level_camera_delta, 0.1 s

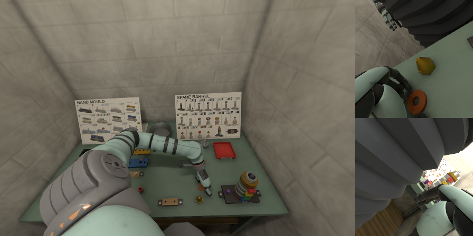R 214 624 -121, -2 93 36, -20 -36 91, 81, tips 13 -10 103, 18 89 104, 3 90 105. L 91 639 247, 0 100 0, -51 0 86, 28, tips 14 -11 90, 13 -68 91, 5 -37 62. Base. Head 45 36. Camera 637, -3 63 78, 100 5 0

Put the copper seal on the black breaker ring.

R500500500500500500500t500500500 L500503500500500500496t500497500i500504501m500500500 B500500500 E500500
